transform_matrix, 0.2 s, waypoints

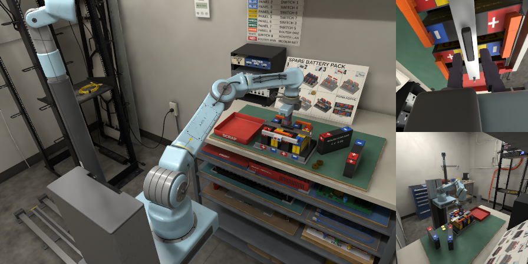R 717 -142 156, -1 -1 -100, -100 0 1, 26. Base. Camera -374 -525 836, 64 54 -54, 60 -80 -9
matrix: -0.001 -1.000 -0.007 0.717 -1.000 0.001 -0.011 -0.142 0.011 0.007 -1.000 0.156; gripper: 0.026
base: 0.000 0.000 0.000

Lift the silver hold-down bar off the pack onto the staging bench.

matrix: -0.002 -1.000 0.000 0.718 -1.000 0.002 -0.009 -0.142 0.009 0.000 -1.000 0.156
